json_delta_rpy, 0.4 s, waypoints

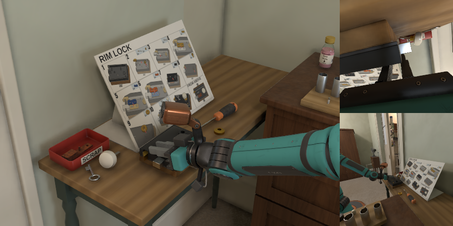R 693 143 63, 84 48 -26, -49 87 0, 20. Base. Camera -200 497 725, 79 -35 -50, -40 -92 1

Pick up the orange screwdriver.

{"arm": {"position": {"x": 6.5, "y": -11.4, "z": 38.4}, "rotation": {"roll": -3.3, "pitch": 5.6, "yaw": 0.4}, "grip": 0.42}, "base": {"forward": 0.0, "left": -0.2, "turn_left": 0.0}}
